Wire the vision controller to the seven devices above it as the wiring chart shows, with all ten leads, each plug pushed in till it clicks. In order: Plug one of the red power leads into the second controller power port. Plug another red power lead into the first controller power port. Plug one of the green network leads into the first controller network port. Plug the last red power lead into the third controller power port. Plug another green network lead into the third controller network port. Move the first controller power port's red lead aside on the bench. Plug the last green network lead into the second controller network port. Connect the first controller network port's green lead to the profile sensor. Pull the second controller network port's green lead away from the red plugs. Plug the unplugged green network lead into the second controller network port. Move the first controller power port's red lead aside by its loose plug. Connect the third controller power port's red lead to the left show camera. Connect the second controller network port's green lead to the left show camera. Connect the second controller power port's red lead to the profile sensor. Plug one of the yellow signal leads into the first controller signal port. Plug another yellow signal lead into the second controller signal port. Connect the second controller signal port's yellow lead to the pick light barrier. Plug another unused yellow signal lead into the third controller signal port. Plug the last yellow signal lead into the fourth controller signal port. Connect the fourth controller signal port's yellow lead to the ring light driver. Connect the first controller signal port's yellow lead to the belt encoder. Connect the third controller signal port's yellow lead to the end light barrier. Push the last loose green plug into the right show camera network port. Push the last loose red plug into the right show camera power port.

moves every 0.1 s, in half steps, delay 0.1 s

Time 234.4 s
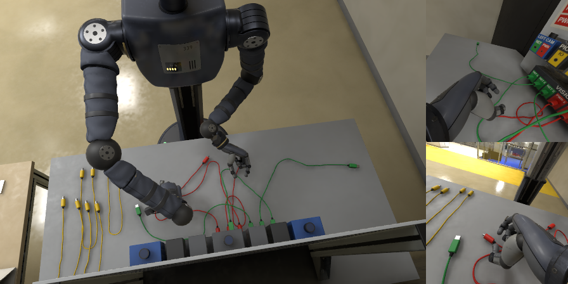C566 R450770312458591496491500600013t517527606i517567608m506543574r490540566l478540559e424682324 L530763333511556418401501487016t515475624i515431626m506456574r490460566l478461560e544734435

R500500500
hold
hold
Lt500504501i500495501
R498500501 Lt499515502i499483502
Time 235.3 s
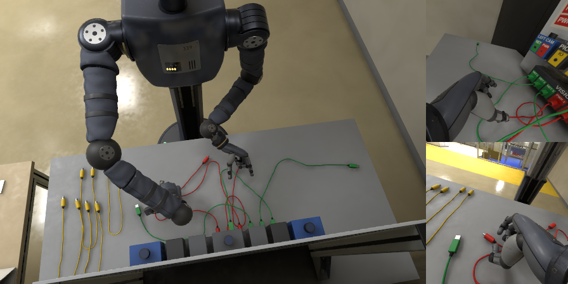C566 R450770312458591496491500600013t517527606i517567608m506543574r490540566l478540559e424682324 L530763333511556418401501487062t515505625i515399625m506456574r490460566l478461560e544734435

hold
hold
R486510505
R475522511
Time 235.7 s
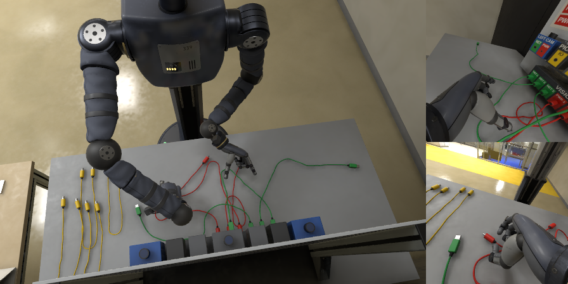C566 R450770312458591496491500600013t517527606i517567608m506543574r490540566l478540559e423683324 L530763333511556418401501487072t515512623i515394624m506456574r490460566l478461560e544734435

R477532509502502499500
R488532504
R494528502
R500520500
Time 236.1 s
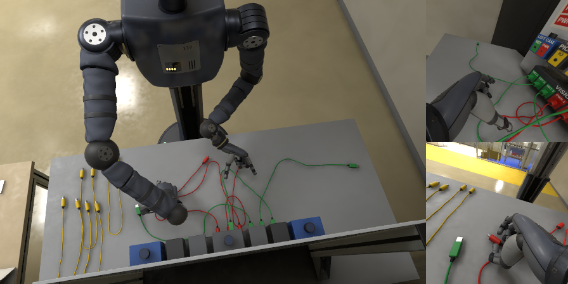C566 R446777314458591497492500600013t517527606i517567608m506543574r490540566l478540559e422687326 L530763333511556418401501487072t515512623i515394624m506456574r490460566l478461560e544734435

R501510502
hold
R500500500
hold
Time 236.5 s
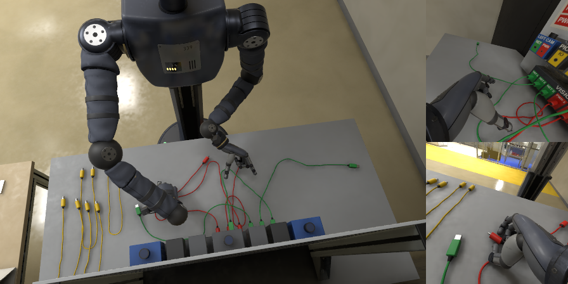C566 R446778314458591497492500600013t517527606i517567608m506543574r490540566l478540559e423688326 L530763333511556418401501487072t515512623i515394624m506456574r490460566l478461560e544734435

Rt500501501
Rt500505501i500495500
Rt500505500
Ri501495500
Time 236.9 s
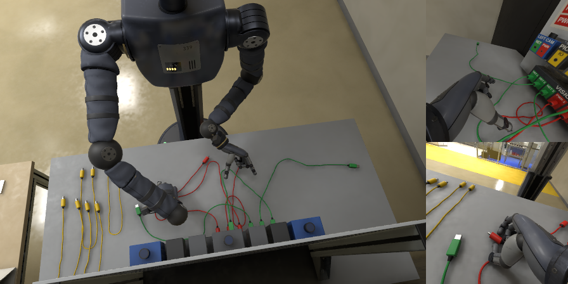C566 R446778314458591497492500600011t518528607i517566608m506543574r490540566l478540559e423688326 L530763333511556418401501487072t515512623i515394624m506456574r490460566l478461560e544734435

Ri501494500
Rt500502500i501494500
Rt500500499i500498499
Rt500505497i501494496m500500498r500500498l501500499
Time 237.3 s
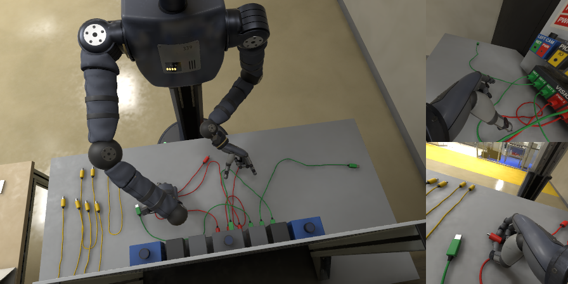C566 R446778314458591497492500600005t518531607i518559609m506543574r490540566l478540559e423688326 L530763333511556418401501487072t515512623i515394624m506456574r490460566l478461560e544734435

Rt501511495i502489494m500500497r500500497l501500497
R500498500t501513495i502487493m500500497r500500497
R500490500t501512495m500500497r500500497l500500497
R500480500m500500497r500500497
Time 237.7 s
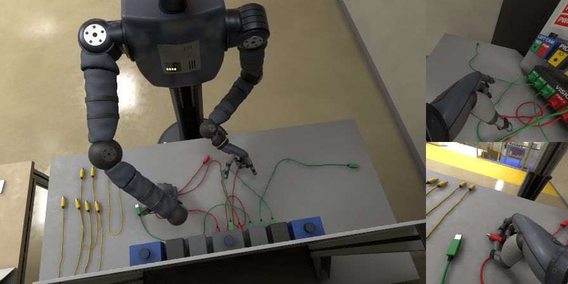C566 R446778314458591497492500600002t517533606i518558608m506543571r490540563l479540557e422687326 L530763333511556418401501487072t515512623i515394624m506456574r490460566l478461560e544734435

R500472500m500500497r500500497l500500498
R500464500i503487493m500500497r500500497l501501498e489470488
R500452500
R500456500m500500497r500501497l500501498
